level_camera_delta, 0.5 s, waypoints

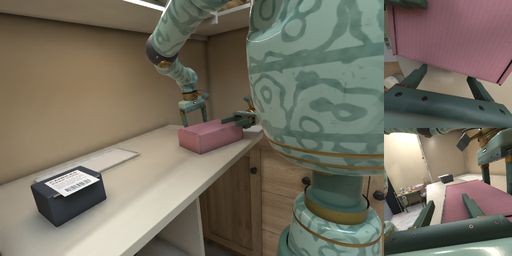R 140 199 810, -81 1 -58, -58 -1 81, 67. L -2 212 892, 10 99 11, -81 14 -57, 96. Base. Camera 1145, -2 25 97, 100 10 0

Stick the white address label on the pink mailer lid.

R500475505490500491499 L440440470517539533468 B500500500
